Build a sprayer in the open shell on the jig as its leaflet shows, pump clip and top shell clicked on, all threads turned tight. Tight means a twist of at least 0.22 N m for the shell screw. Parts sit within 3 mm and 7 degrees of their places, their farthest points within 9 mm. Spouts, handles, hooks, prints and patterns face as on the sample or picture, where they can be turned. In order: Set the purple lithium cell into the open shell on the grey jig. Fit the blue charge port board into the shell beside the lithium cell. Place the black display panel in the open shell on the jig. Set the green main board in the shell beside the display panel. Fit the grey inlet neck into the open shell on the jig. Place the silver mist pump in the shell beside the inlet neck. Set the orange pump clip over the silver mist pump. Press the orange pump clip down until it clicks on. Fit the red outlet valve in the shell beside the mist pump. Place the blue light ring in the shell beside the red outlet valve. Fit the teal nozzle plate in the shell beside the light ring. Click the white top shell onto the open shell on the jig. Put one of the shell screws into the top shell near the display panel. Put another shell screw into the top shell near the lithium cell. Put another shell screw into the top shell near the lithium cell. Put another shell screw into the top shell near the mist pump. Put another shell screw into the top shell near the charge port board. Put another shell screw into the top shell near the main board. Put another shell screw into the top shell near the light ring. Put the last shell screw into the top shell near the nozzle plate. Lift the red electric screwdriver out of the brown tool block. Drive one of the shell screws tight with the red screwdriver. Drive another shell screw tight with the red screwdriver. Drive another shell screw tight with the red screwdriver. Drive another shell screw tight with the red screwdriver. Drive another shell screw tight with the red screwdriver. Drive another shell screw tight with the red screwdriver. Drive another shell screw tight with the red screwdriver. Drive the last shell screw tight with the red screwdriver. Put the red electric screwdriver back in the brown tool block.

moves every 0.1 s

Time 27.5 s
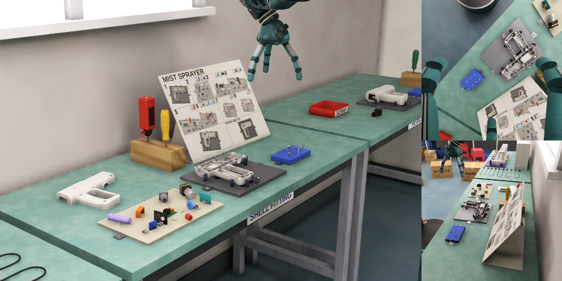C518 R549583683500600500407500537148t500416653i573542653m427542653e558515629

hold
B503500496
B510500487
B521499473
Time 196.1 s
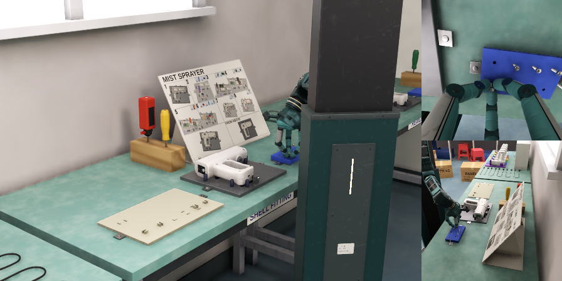C518 R570659717500600500587500549005t500489652i510506653m490505653e590580663

Rt500505500i495497499m505497499
Rt500501499i497498498m503498498
Rt500503498i494496496m506496496
Rt500504497i494496496m507496496
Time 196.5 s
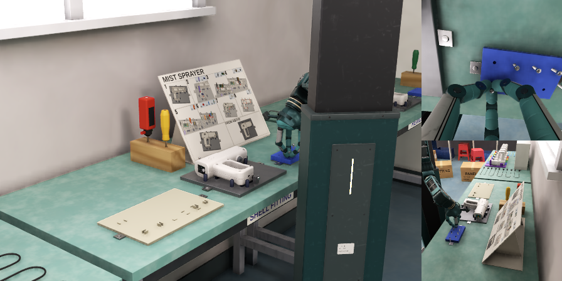C518 R570659717500600500587500549000t500491652i507504652m493504652e590580663

Rm506497497
R500498500i495497497
R500493500
R500487500
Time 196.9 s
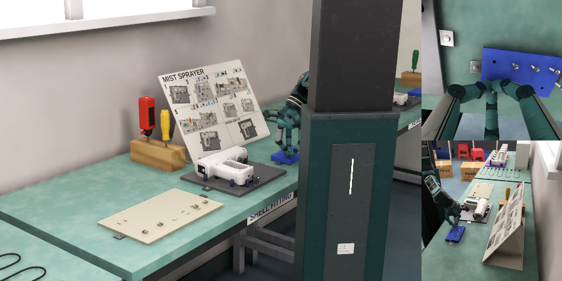C518 R570657717500600500587500549000t500492652i507504652m493504652e590580663

R500481500
R500482500
R500490500
hold
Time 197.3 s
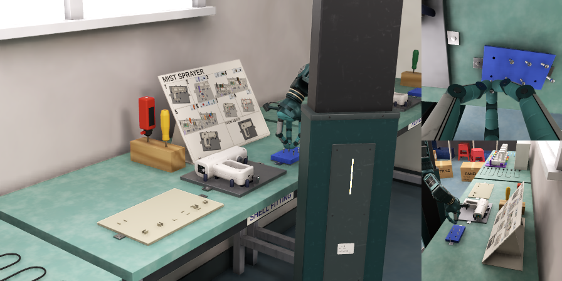C518 R570651717500600500587500549000t500492652i507504652m493504652e591579661

hold
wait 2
R496491495
R490484487
R479484472
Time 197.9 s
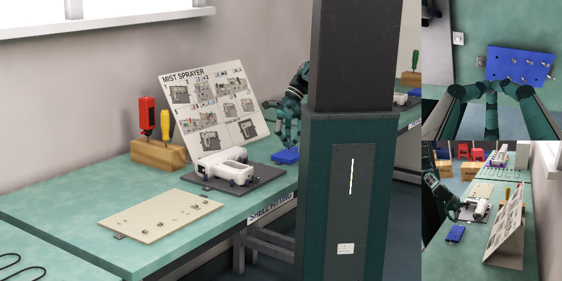C518 R568648715500600500587500549000t500492652i507504652m493504652e591579659

R469490458
R462493450498501497500
R461494449497501495500
R462494450499501499500
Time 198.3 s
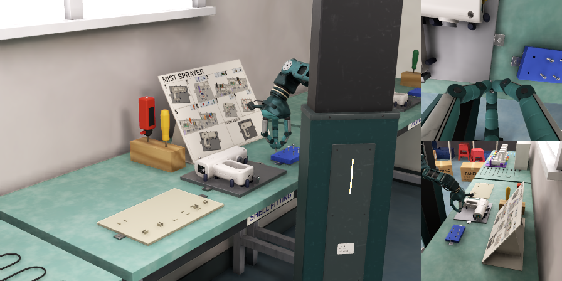C518 R554644696505600498588496548000t500492652i507504652m493504652e602577650

R464495452501501504500
R465495453502501505500
R465495454
R464495453500501503500
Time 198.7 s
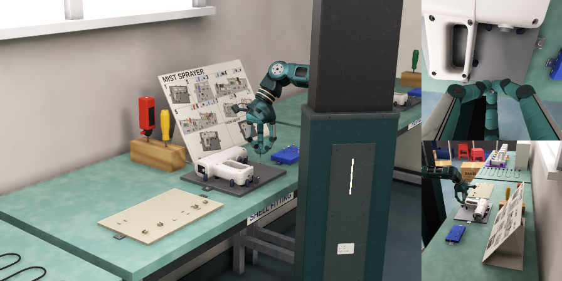C518 R541642676502600500588498547000t500492652i507504652m493504652e615575658

R462496451
R465500455i496496497m505496496
R472507465i496496497m505496496
R483512478i496496497m505496497
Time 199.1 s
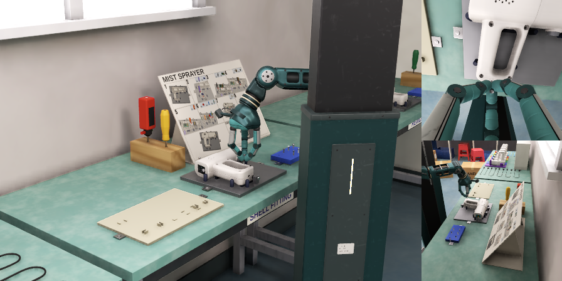C518 R528642658500600500588499547000t500492651i507504652m493504652e609578670

R492512490i496496497m504496497
R498509498i496496497m504496497
R500506501i496496497m505496497
R500504501i496496497m505496497
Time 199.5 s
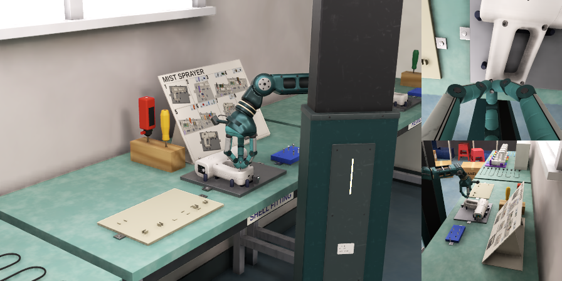C518 R526646656500600500588500547000t500492651i507504651m493504652e606578671

R500504500i496496497m505496497
R500503500i496496497m504496497
Ri496496498m504496497
R501502500i496496498m504496497
